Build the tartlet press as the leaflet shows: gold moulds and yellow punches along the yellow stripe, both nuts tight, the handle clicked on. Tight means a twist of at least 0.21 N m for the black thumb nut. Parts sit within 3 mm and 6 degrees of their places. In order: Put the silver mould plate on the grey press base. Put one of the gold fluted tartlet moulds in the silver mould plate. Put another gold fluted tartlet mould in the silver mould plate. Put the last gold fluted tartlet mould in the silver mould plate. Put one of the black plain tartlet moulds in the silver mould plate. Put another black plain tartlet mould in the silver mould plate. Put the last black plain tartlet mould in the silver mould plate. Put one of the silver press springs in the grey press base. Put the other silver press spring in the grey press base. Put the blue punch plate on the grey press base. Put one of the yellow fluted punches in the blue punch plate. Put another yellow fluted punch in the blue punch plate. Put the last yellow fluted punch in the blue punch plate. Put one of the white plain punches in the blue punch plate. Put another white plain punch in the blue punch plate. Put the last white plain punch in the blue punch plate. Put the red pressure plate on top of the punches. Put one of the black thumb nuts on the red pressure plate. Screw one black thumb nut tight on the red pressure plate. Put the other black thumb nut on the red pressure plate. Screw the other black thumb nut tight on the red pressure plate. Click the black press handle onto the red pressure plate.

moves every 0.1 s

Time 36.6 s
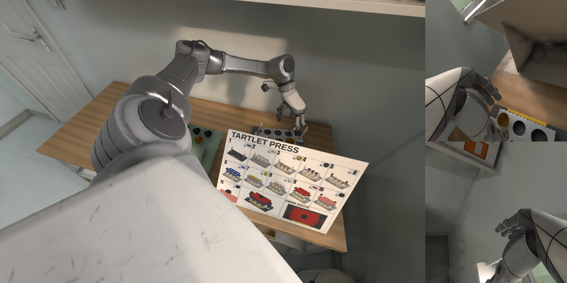C553 R656526244500600500585500553104t509490633i525612635m507613635r489613631e628523159 L576637378501600501432500574051t513483634i526415636m507415635r489457571e483570378 E558553

L445506502499498500500
L445511502
L446512502499499501500
L446512501499499501500
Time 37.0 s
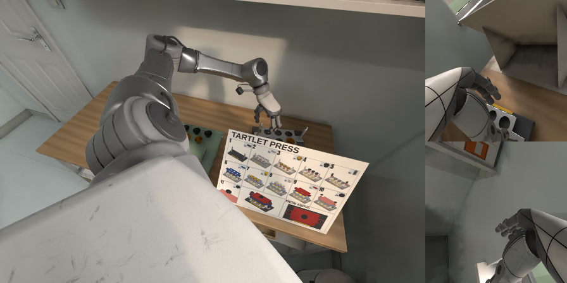C553 R656526244500600500585500553104t509490633i525612635m507613635r489613631e629523159 L553642379500600501431500572053t513484634i526415636m507414635r489457571e462566378 E558553

L447512501
L447512502499499500500
L446512502499498500500
L446512501
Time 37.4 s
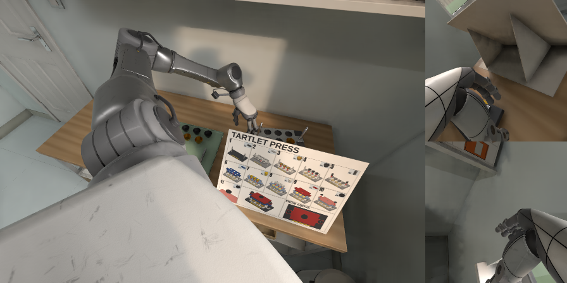C553 R656526245500600500585500553104t509490633i525612635m507613635r489613631e629523159 L531647380501600500429501571053t513484634i526415636m507414635r489457571e445561375 E558553

L447511501500499501500
L447512501500499501500
L447512501500499500500
L446512501500499500500
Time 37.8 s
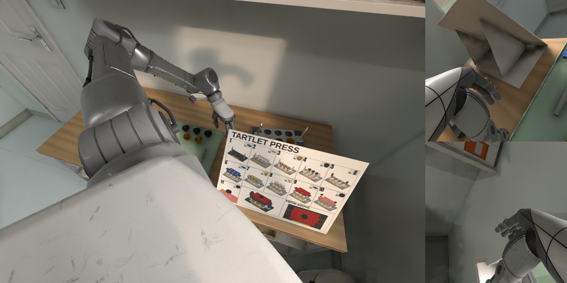C553 R656526245500600500585500553104t509490633i525612635m507613635r489613631e629523159 L509653381501600500428500569053t513484634i526415636m507414635r489457571e432555370 E558553

L447511501500499500500
L448514501500498501500
L450517501
L463520501
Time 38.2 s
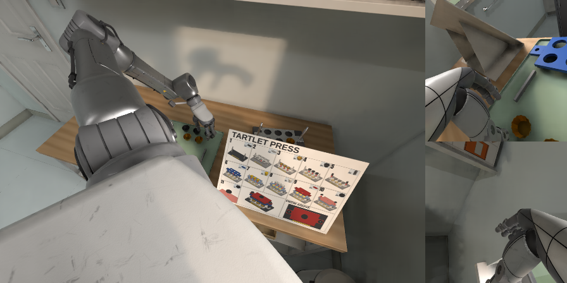C553 R656526245500600500585500553104t509490633i525612635m507613635r489613631e629523159 L488659382500600500427500568053t513484634i526415636m507414635r489457571e423550366 E558553

L476522500
L489515499
hold
hold
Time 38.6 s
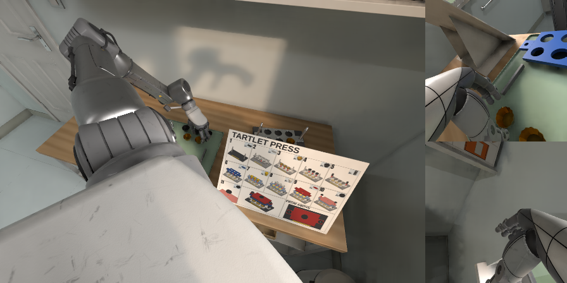C553 R656526245500600500585500553104t509490633i525612635m507613635r489613631e629523159 L484665382500600500427500568053t513484634i526415636m507414635r489457571e422553365 E558553

hold
hold
hold
L499505500
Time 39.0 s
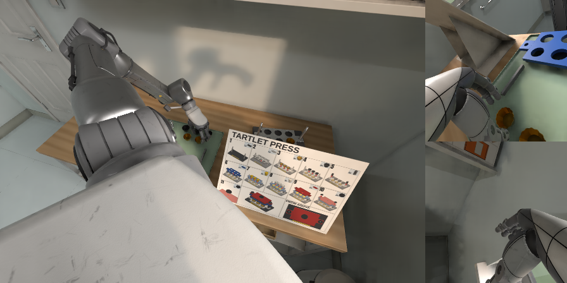C553 R656526245500600500585500553104t509490633i525612635m507613635r489613631e629523159 L484665382500600500427500568053t513484634i526415636m507414635r489457571e422553365 E558553

L499511500500499499500t500498500i500502500m500501500
L500513499t501494500i500506500m500505500
L500511499501500500500t501491500i500509500m500508500
L500507498t502490500i500510499m500510500
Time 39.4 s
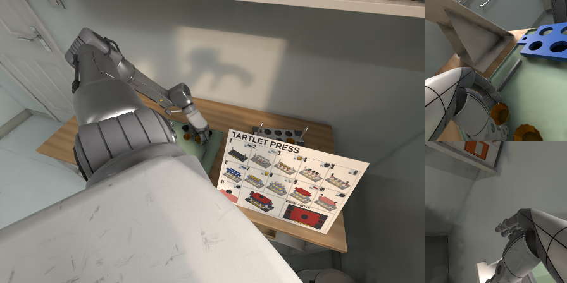C553 R656526245500600500585500553104t509490633i525612635m507613635r489613631e629523159 L484670382500600500426501568043t514479634i526421636m507419635r489457571e422559364 E558553

Lt502490500m500510500
Lt500501500i500503500m500505500
Lt500499499m500500499
L500496499t500494498i499503499m500500499r500500498
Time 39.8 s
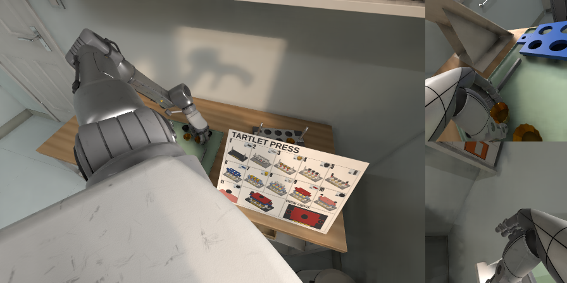C553 R656526245500600500585500553104t509490633i525612635m507613635r489613631e629523159 L484671382500600500426500568034t514476634i526426636m507426635r489457571e422559365 E558553

L503486499i499502499r500500497
L509474499500501500500t500495500m500502500r500500497
L523468498500503500500t500496500i500503500r500500497
L538468497500504500500t500495499i500504499m500503499r500500497
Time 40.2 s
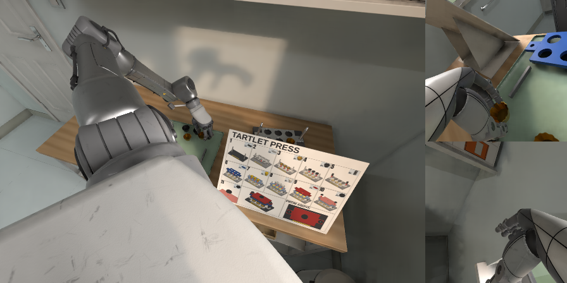C553 R656526245500600500585500553104t509490633i525612635m507613635r489613631e629523159 L491660382500600501428500570032t515474634i526425635m507426635r489456567e424553366 E558553

L548474497500505500500t500493498i499505499r500500497
L552479498500506500500t500493498r500499497
L553483498499506500500t500492499m500503500r500499497
L553484497499506500500t500493499
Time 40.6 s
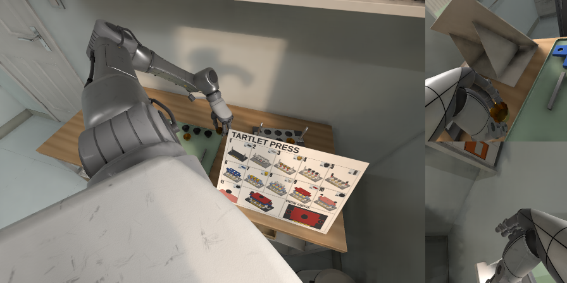C553 R656526245500600500585500553104t509490633i525612635m507613635r489613631e629523159 L509653382500600500434500575031t515474634i525426635m507426635r489456564e432556371 E558553

L553484496500506499500t500491499i500505499m500504499r500499498
L554484496500506499500t500493499m500503499r500499498
L554483496500506500500t500492499r500499498
L554483497500506500500t500492499r500499499
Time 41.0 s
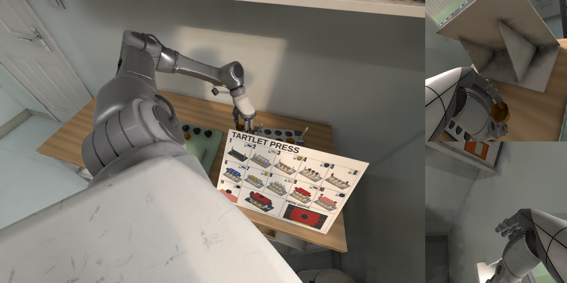C553 R656526245500600500585500553104t509490633i525612635m507613635r489613631e629523159 L532647380500600500441500581031t515474634i526426635m507427635r489454561e447563376 E558553

L554484497500506500500t500491498m500503499
L553484497500506499500t500489497i499506499m500504498
L553484497501506499500t500489497
L553486497501505500500t500489498
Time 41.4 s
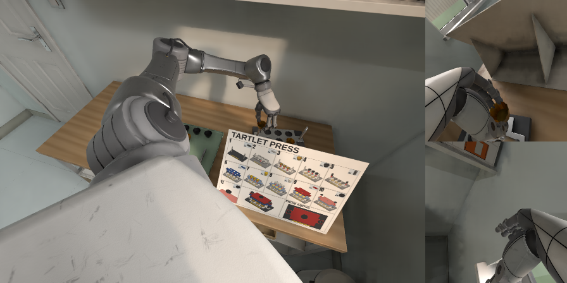C553 R656526245500600500585500553104t509490633i525612635m507613635r489613631e629523159 L558640380500600500449500586031t515473634i526426635m507427635r489454561e467568378 E558553

L554494496501505500500t500490498
L552504496501506499500t500490498
L543522497501505499500t500489498
L531537498501503500500t500489498
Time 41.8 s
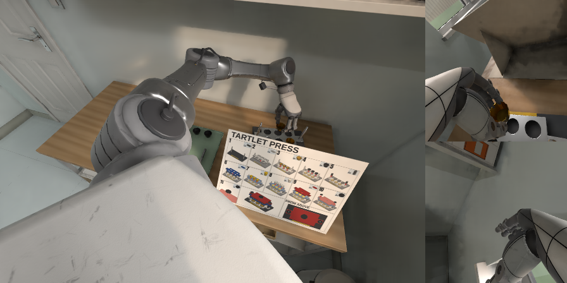C553 R656526244500600500585500553104t509490633i525612635m507613635r489613631e628523159 L578645379500600499456501590031t515473634i526426635m507427634r489454561e490574376 E558553

L517546498501502500500t500489498
L507546499t500492498i499505499m500503499
L501539499t500497500i500502500m500501500
L498528499t500501500i500499500m500499500
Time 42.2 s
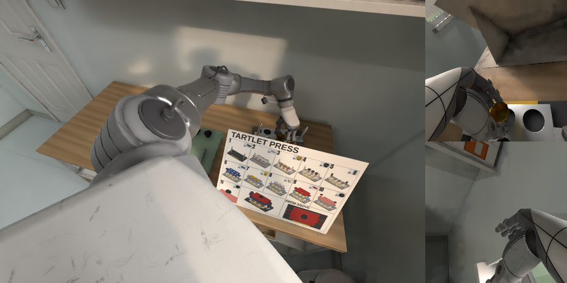C553 R655526244500600500585500553104t509490633i525612635m507613635r489613631e628523158 L581663378500600499457500590032t514474634i526426636m507426635r489454561e501585370 E558553

L498516499
Li500499500m500499500
L499501500t500501500i500499500m500499500
L498500500t500503500i500497500m500497500
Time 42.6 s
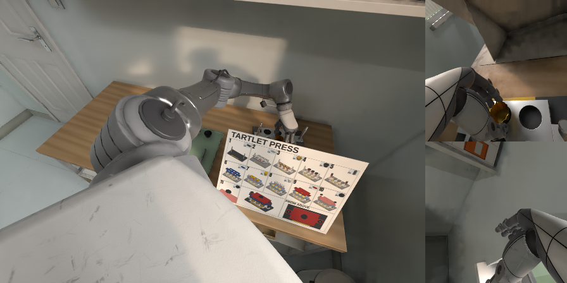C553 R656526244500600500585500553104t509490633i525612635m507613635r489613631e628523159 L581666379500600500457500590035t514476634i526424636m507425635r489454561e502587369 E558553

Lt499507500i500493500m500493500r500501503
Li500493500m500493501r500502506
Lr500503507
Lm500498500r500501506
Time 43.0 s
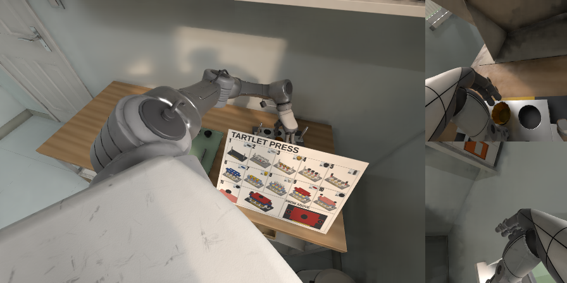C553 R656526244500600500585500553104t509490633i525612635m507613635r489613631e628523159 L581666379500600500457500590049t513482634i526416636m507417636r489457567e502587369 E558553

L499497499r500500504
L499488499r500500503
L498477499
L495464499
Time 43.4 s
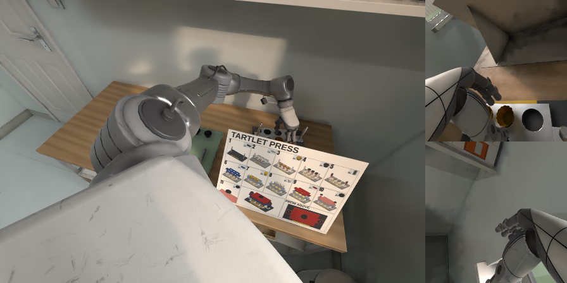C553 R656526244500600500585500553104t509490633i525612635m507613635r489613631e628523158 L581660379500600501457500590049t513482634i526416636m507417635r489457571e500584370 E558553

L491455500500498500500
L481453501499495500500
L470458501499492500500
L458472502499490500500
